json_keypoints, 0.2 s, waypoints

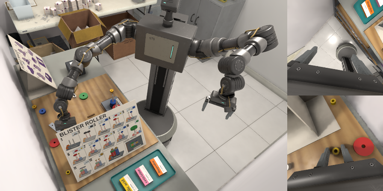R 787 -295 29, 43 37 -82, 65 -76 0, 36. L 479 415 315, 0 0 -100, 0 -100 0, 110. Base. Camera 1188 245 1090, -63 -19 -75, -37 93 8
{"right": {"points": [735.7, -339.5, 127.7, 769.0, -273.4, 29.2, 805.9, -316.0, 29.2]}, "left": {"points": [478.6, 415.0, 435.2, 478.6, 349.9, 315.2, 478.5, 479.9, 315.2]}, "base": [0.0, 0.0, 0.000]}

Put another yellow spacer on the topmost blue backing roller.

{"right": {"points": [735.8, -339.6, 127.2, 780.9, -287.1, 28.7, 794.2, -302.5, 28.7]}, "left": {"points": [478.5, 414.8, 435.2, 478.5, 349.8, 315.2, 478.5, 479.8, 315.2]}}
